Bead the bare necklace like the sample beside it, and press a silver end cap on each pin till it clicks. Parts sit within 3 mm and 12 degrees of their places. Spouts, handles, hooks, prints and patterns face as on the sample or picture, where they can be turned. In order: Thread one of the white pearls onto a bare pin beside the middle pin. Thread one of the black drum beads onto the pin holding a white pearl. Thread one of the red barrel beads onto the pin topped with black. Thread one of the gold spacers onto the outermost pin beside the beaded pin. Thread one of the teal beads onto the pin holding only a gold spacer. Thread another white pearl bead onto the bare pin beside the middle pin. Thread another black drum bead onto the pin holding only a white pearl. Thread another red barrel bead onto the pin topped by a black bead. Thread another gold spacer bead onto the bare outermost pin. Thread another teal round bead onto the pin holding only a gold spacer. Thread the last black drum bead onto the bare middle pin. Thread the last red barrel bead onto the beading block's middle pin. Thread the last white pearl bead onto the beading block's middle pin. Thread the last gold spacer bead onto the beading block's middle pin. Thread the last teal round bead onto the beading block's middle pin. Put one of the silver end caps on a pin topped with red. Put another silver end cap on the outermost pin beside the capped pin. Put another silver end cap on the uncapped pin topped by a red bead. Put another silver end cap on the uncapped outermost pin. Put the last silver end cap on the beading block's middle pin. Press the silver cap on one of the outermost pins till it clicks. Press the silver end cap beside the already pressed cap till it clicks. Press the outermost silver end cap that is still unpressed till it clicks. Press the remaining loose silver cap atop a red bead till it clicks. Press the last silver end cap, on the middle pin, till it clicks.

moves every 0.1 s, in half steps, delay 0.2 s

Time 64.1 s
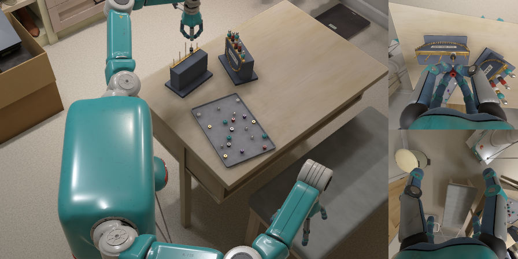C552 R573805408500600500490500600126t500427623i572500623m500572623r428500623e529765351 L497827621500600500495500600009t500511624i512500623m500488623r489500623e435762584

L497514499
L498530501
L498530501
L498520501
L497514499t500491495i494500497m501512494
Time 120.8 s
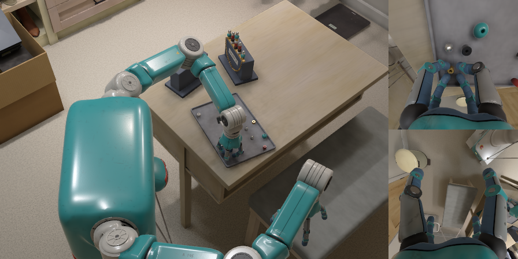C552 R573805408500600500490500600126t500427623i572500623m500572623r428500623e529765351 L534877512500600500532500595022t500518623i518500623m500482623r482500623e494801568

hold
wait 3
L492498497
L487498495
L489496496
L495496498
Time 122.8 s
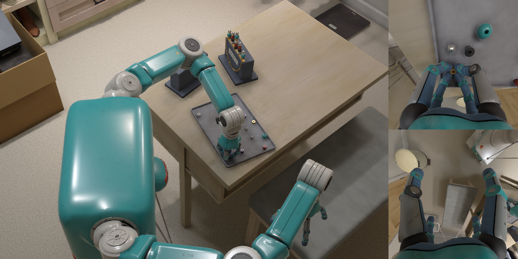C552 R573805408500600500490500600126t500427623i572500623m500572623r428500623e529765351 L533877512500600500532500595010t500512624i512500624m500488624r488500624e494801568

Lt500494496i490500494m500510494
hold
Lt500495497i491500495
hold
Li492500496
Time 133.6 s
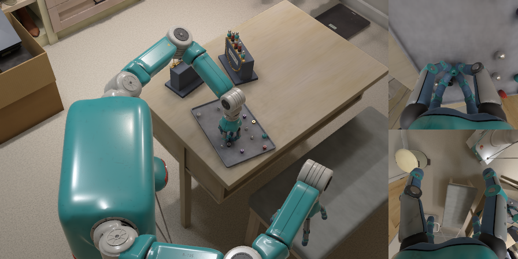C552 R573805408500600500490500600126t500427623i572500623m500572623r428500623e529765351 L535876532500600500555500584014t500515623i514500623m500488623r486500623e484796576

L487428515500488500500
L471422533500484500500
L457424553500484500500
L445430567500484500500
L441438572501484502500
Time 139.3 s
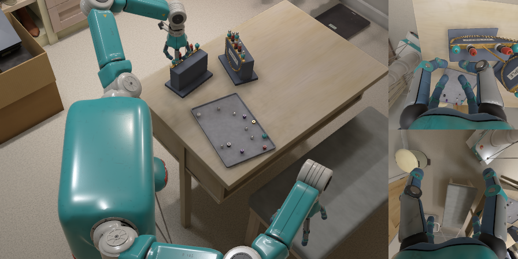C552 R573805408500600500491500600126t500427623i572500623m500572623r428500623e529765351 L485832594500600500501500600032t500523623i523500623m500477623r477500623e419752576

L559516413500510500500
L557518414500508500500
L556522416500508500500
L556526416500510500500
L558528416497510499500
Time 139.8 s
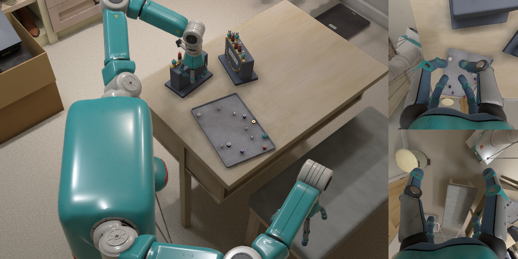C552 R573805408500600500490500600126t500427623i572500623m500572623r428500623e529765351 L501836571500600501509499600032t500523623i523500623m500477623r477500623e432759582

L558528416497510499500
L556532416500508500500
L555534419502508499500e600548493
L553538420499510498500e598548483
L553542420499510498500
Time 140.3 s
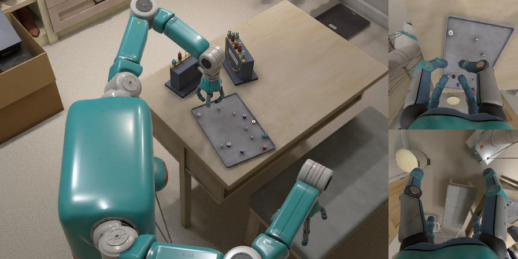C552 R573805408500600500490500600126t500427623i572500623m500572623r428500623e529765351 L517845548499600500518500598032t500523623i523500623m500477623r477500623e455772586

L550548423500510500500
L548552429500510500500
L539554442500510500500
L527552459499508498500
L513538476499506498500
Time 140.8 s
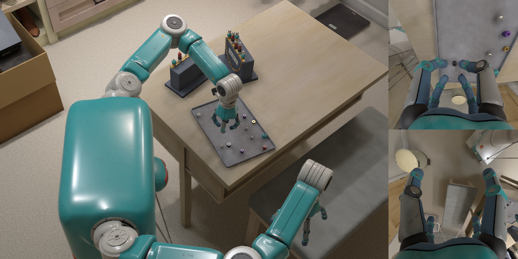C552 R574806408500600500491500600126t500427623i572500623m500572623r428500623e529765351 L532860527499600500528500596032t500523623i523500623m500477623r477500623e484789577

L504524489499504498500
L501510497
L500502500500502500500
hold
hold
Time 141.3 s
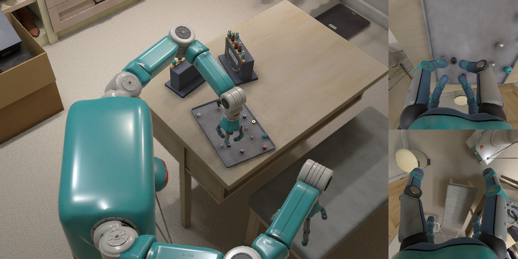C552 R573805408500600500491500600126t500427623i572500623m500572623r428500623e529765351 L534867524500600500531500595032t500523623i523500623m500477623r477500623e487793575

hold
L498522501t500495500i495500500m500506500r505500500
L498546501
L500548500t500495500i494500500m500506500r505500500
L500532500t500495500i494500500m500506500r505500500
L497518499t500495500i494500500m500506500r505500500
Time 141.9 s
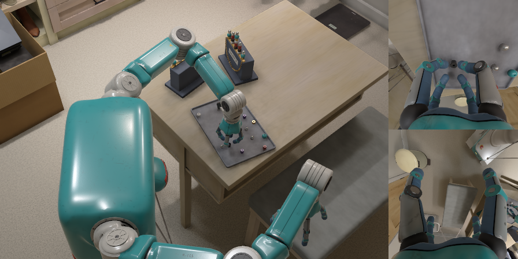C552 R573805408500600500490500600126t500427623i572500623m500572623r428500623e529765351 L534872524500600500532500595025t500519623i520500623m500481624r480500623e488796574

L497506499t500495500i494500500m500506500r505500500
Lt500495500i494500500m500506500r506500500
Lt500499500i494500499m500502499r506500500
Lt500498499i497500498m500504498r502500499
Lt500495497i492500496m500509495r507500496
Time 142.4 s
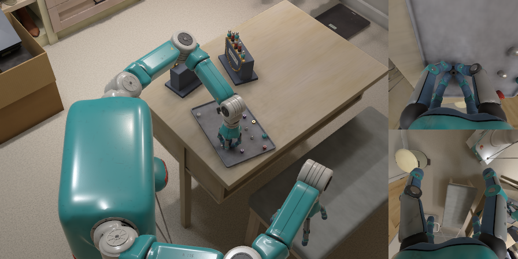C552 R573805408500600500490500600126t500427623i572500623m500572623r428500623e529765351 L534877524500600500532500595012t500513624i513500624m500487624r486500624e488799574

Lt500491496i488500493m500514493r512500493
L498496501t500490495i486500492m500516492r514500492
L498482501m500515492
L498464501
L495442504500496500500
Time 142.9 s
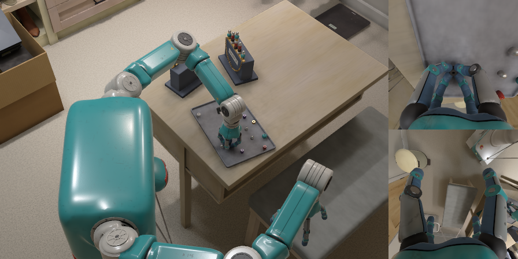C552 R573805408500600500490500600126t500427623i572500623m500572623r428500623e529765351 L534877524500600500532500595010t500512623i511500623m500489623r488500623e488799574

L491426513500492500500
L481416535500492500500e465442525
L470414558500492500500
L463420572500492500500
L460428580500492500500
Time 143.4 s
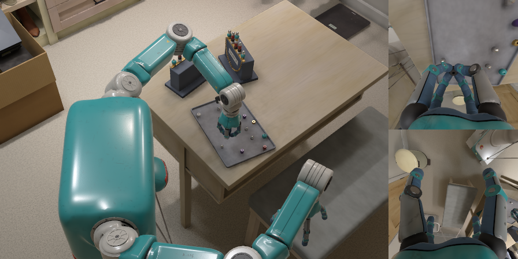C552 R574805408500600500490500600126t500427623i572500623m500572623r428500623e529765351 L532859529500600500527500596010t500512623i511500623m500489624r488500623e480786579

L458436586500490500500
L456442589500490500500
L455446592500492500500
L455450592501492502500
L455454592501492502500
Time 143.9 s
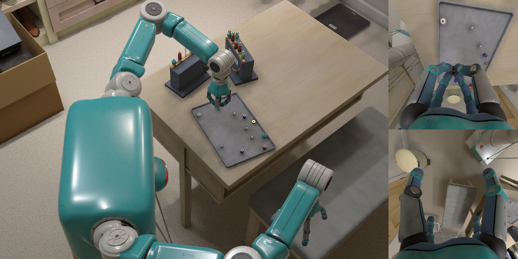C552 R573806408500600500490500600126t500427623i572500623m500572623r428500623e529765351 L522843549500600500519500598010t500512623i511500623m500489623r488500623e461774585

L456456591500492500500
L454456595500492500500
L453458597500492500500
L455462596500492500500
L455464596500490500500
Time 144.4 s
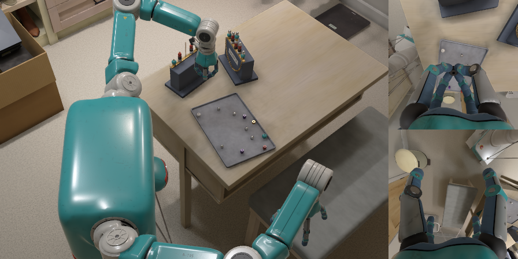C552 R573805408500600500490500600126t500427623i572500623m500572623r428500623e529765351 L510831574500600500512500599010t500512623i511500623m500489623r488500623e440762584

L453468597501490502500
L453470597501492502500e472496493
L457474588500492500500
L464480574502492499500
L472490557502492499500
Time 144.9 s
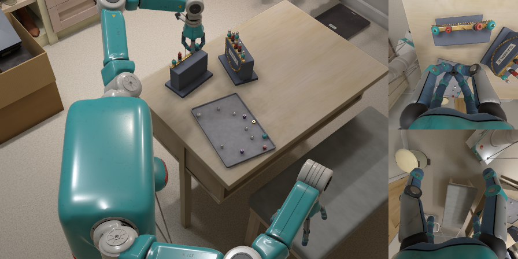C552 R573805408500600500490500600126t500427623i572500623m500572623r428500623e529765351 L498822601499600500504500600010t500512623i511500623m500489623r488500623e429757581

L480494538500492500500
L489498523500492500500
L495500509
L498500501
hold
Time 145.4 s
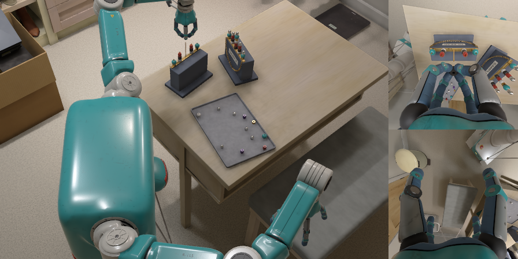C552 R573805408500600500491500600126t500427623i572500623m500572623r428500623e529765351 L491820615500600500496500600010t500512623i511500623m500489623r488500623e428757581

L498500501
hold
hold
hold
L499514498
L497528499
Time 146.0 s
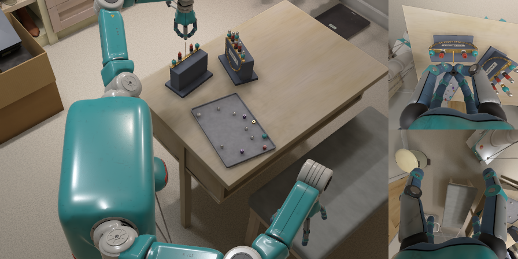C552 R573805408500600500490500600126t500427623i572500623m500572623r428500623e529765351 L491820615500600500496500600010t500512623i511500623m500489623r488500623e428757581

L497528499
L499518498
L499514498t500490494i487501493m500514493r513501493
L498514501500498500500
L498518501
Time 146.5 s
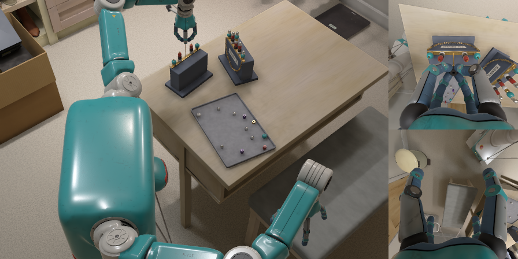C552 R573805408500600500490500600126t500427623i572500623m500572623r428500623e529765351 L491826615500600500496500600010t500512623i511500623m500489624r488500623e428758581

L500524500
L499534498
L497542499
L497548499
L500546500
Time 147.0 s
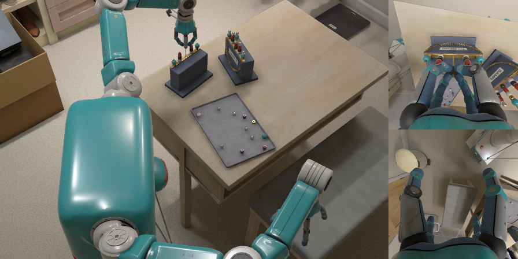C552 R573805408500600500490500600126t500427623i572500623m500572623r428500623e529765351 L491834615500600500495500600010t500512623i511500623m500489624r488500623e430759582

L500542500
L498534501
L497522499
L499510498
hold
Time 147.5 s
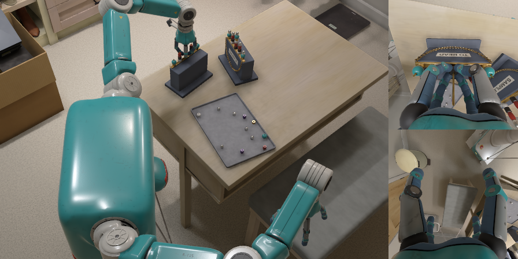C552 R573805408500600500490500600126t500427623i572500623m500572623r428500623e529765351 L491845615500600500495500600010t500512623i511500623m500489624r488500623e433761583

hold
hold
L498498501t500495498i493501497m500508497r507501497
L498500501t500499500i499500500m500501500r501500500
Lt500502500i501500500m500499500r499500500
L497496499t500503499i503500499m500497499r497500499
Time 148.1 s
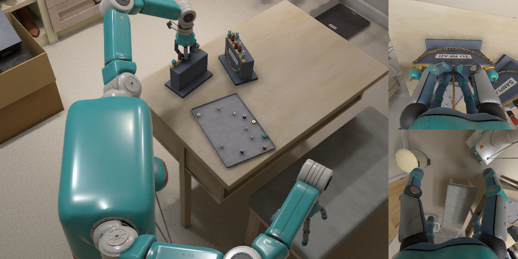C552 R573805408500600500491500600126t500427623i572500623m500572623r428500623e529765351 L491847615500600500495500600010t500512623i511500623m500488624r488500623e433761583

L497482499t500504499i504500499m500496499r496500499
L500462500t500506500i508500500m500491500r493500500
L500438500m500493499
L499424498
L505418491500504500500i502500500m500499500r499500500
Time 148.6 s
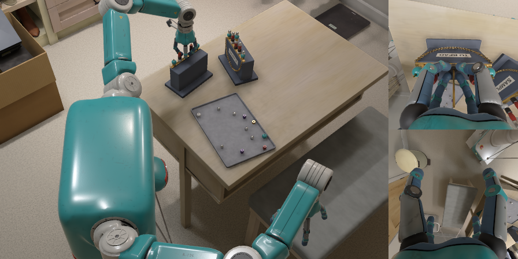C552 R573805408500600500490500600126t500427623i572500623m500572623r428500623e529765351 L491843615500600500495500600020t500517622i516500623m500484624r483500623e432760583

L516422477500508500500
L539452451500508500500
L558488426500508500500
L567510418500508500500
L568514415500508500500
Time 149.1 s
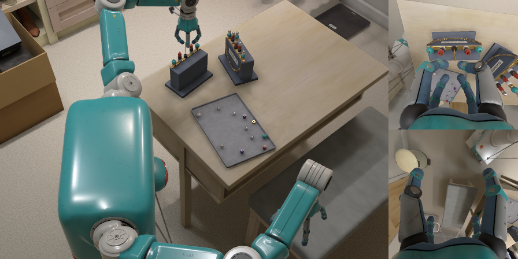C552 R573805408500600500490500600126t500427623i572500623m500572623r428500623e529765351 L495825609500600500499500600027t500520623i521500623m500479623r480500623e430757581

L567514416500508500500
L567516416500508500500
L567520416498508501500
L566520418498508501500e573530505
L566520418499508498500
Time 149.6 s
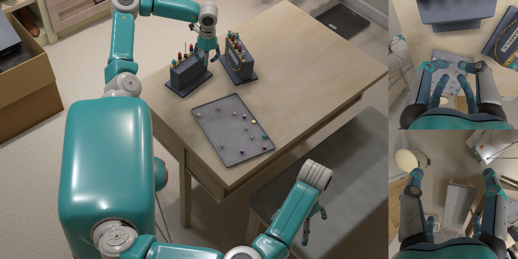C552 R573805408500600500490500600126t500427623i572500623m500572623r428500623e529765351 L514829587500600501507499600027t500520623i521500623m500480623r480500623e442764585

L567522416501508497500
L565526417500508500500
L564526419500508500500
L564526419500508500500
L564528419500508500500
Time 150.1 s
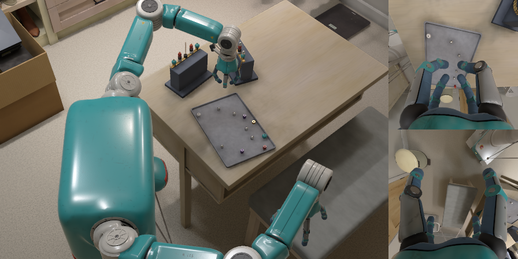C552 R573805408500600500490500600126t500427623i572500623m500572623r428500623e529765351 L534837562500600500515500599027t500520623i521500623m500480623r480500623e468775584

L564532419499506498500
L564534419499506498500
L564536419499508498500
L561538423500508500500
L560546426500508500500
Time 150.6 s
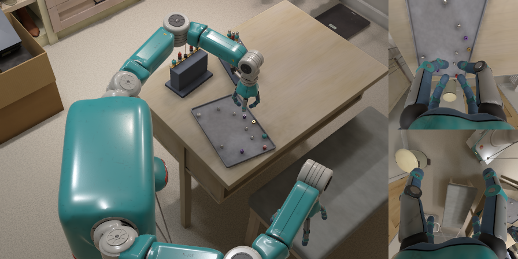C552 R573805408500600500491500600126t500427623i572500623m500572623r428500623e529765351 L550845542500600500521500598027t500520623i521500623m500480623r480500623e486783576

L556552432501508497500
L545556441501508497500
L531552459500508500500
L516540477500506500500
L505524491499504498500
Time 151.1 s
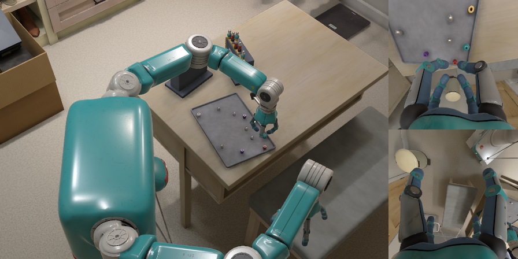C552 R574806408500600500491500600126t500427623i572500623m500572623r428500623e529765351 L566858524500600500528500596027t500520623i521500623m500480623r480500623e504793560

L499510498
hold
hold
hold
hold
L500518500t500498500i496500499m500504499r503500499
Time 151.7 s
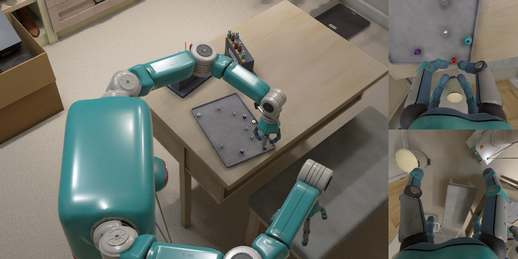C552 R573805408500600500491500600126t500427623i572500623m500572623r428500623e529765351 L568865520500600500531500595027t500520623i521500623m500480623r480500623e506797556

L500538500t500495498i491500497m500509497r508500497
L499542498t500499500i497500499m500503499r503500499
L500530500t500496499i494500498m500506498r506500498
L498520501t500501501i503500501m500497501r497500501
L497512499r497500502
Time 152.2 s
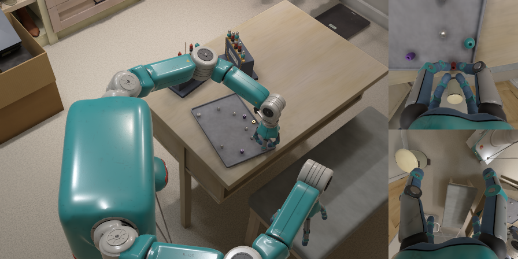C552 R574806408500600500491500600126t500427623i572500623m500572623r428500623e529765351 L568873520500600500531500595018t500517622i515500622m500485622r485500621e507801554

L499504498i504500502
hold
L498498501
hold
hold
hold
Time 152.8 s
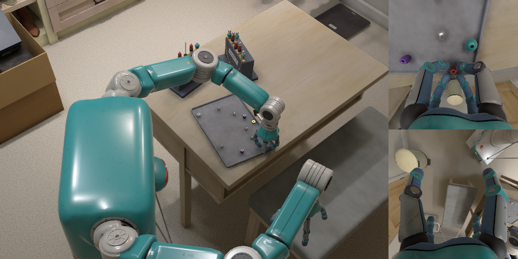C552 R573805408500600500490500600126t500427623i572500623m500572623r428500623e529765351 L568876520500600500531500595022t500518623i518500623m500483623r482500623e507803554

Lt500496501i495500500m500504501r505500500
L498500501
Lt500495500i494500500m500505500r506500500
Lt500494500i494500500m500506500r506500500
Lt500494500i494500500m500506500r506500500
Lt500498500m500504500
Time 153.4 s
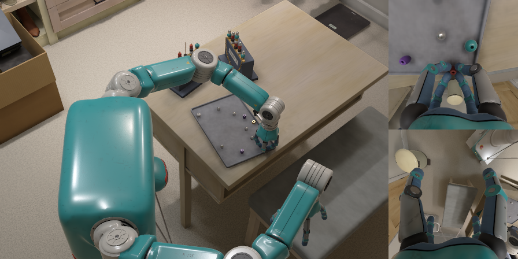C552 R573805408500600500490500600126t500427623i572500623m500572623r428500623e529765351 L568876521500600500531500595013t500513624i513500624m500486623r487500624e507803554

Lt500496497i493500496m500506496r506500496
Lt500492495i489500493m500511493r511500493
Lt500490494i486500491m500514491r514500491
hold
Lm500513493
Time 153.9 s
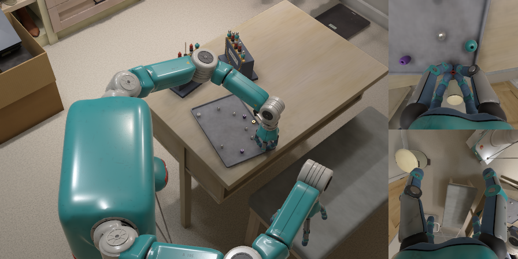C552 R573806408500600500490500600126t500427623i572500623m500572623r428500623e529765351 L568876521500600500531500595008t500510623i511500623m500489623r489500623e507803554

L497496499
L497484499
L498466501
L495442504500498500500
L486428513500494500500
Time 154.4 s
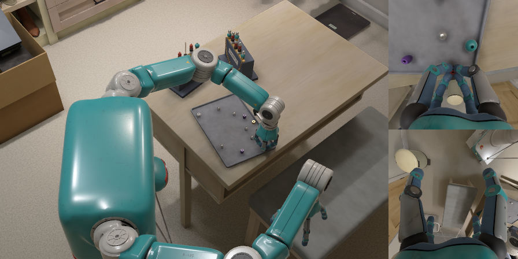C552 R574806408500600500490500600126t500427623i572500623m500572623r428500623e529765351 L568874521500600500531500595007t500510623i510500623m500489623r490500623e507802554

L473420532500492500500
L458422551500492500500
L447426562500494500500e444448564
L440434570500494500500
L437442574501492502500
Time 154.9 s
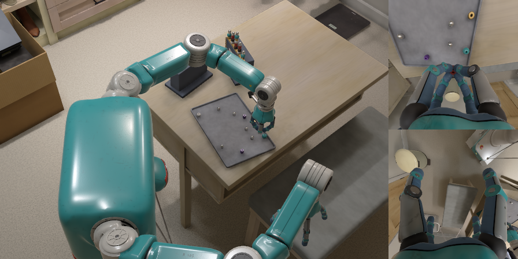C552 R573806408500600500490500600126t500427623i572500623m500572623r428500623e529766351 L560853531500600500525500597007t500510623i510500623m500489623r490500623e498789566

L438446575500492500500
L436452576498494501500
L436454576498494501500
L434458577501492502500
L434460577501492502500
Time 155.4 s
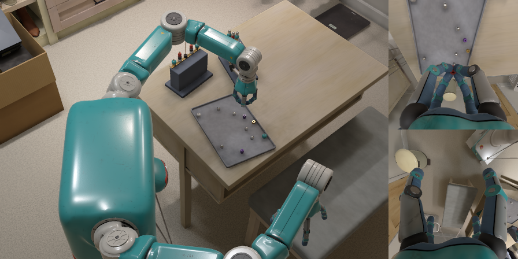C552 R573805408500600500490500600126t500427623i572500623m500572623r428500623e529766352 L545841549500600500520500598007t500510623i510500623m500489623r490500623e482781578

L433462578500492500500
L434464580500494500500
L434464580500494500500e420458509
L434466580500492500500
L432466581500492500500
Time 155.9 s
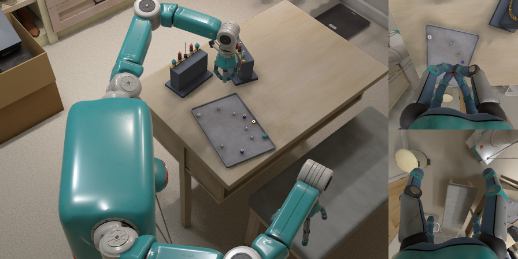C552 R573805408500600500490500600126t500427623i572500623m500572623r428500623e529766351 L528831570500600500513500599007t500510623i510500623m500489623r490500623e459772585

L430470581501492502500
L434470582501494502500
L433472582500494500500
L431474583500492500500
L432476581500492500500
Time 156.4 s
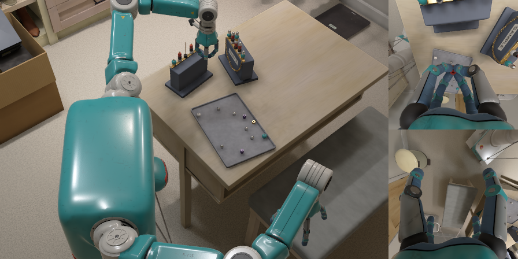C552 R573806408500600500490500600126t500427623i572500623m500572623r428500623e529765351 L510823592500600500506500600007t500510623i510500623m500489623r490500623e440762584

L441480572500492500500
L449486561500492500500
L462492546501494502500
L473496532502494499500
L484500518502494499500
